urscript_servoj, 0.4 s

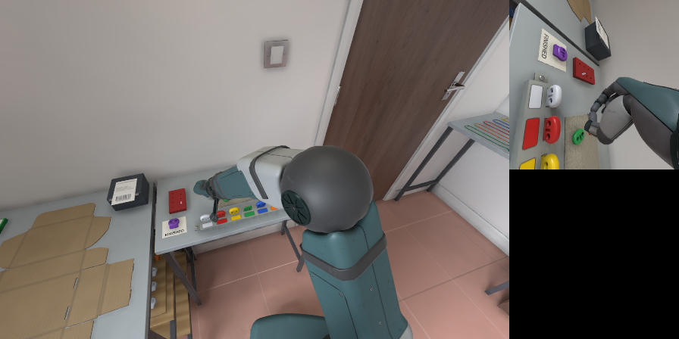R joints -44 25 112 -2 -34, 486 400 72, 38 -10 -92, 34 94 3, 0, tips 18 37 106, 19 52 108, 7 43 67. Torso joints 507. Base. Head 7 44. Camera 21 183 683, 71 9 -69, 12 -99 0
servoj([-0.7648, 0.4422, 1.9544, -0.0288, -0.5937])
rq_move(255)
set_thumb([0.018, 0.037, 0.106])
set_index([0.019, 0.052, 0.108])
set_middle([0.007, 0.043, 0.067])
set_torso([0.507])
set_base([0.000, 0.000, 0.0000])
set_head([0.1245, 0.7669])

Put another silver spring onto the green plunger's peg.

servoj([-0.6061, 0.2975, 2.2235, -0.1776, -0.6250])
rq_move(254)
set_thumb([0.018, 0.039, 0.105])
set_index([0.020, 0.050, 0.107])
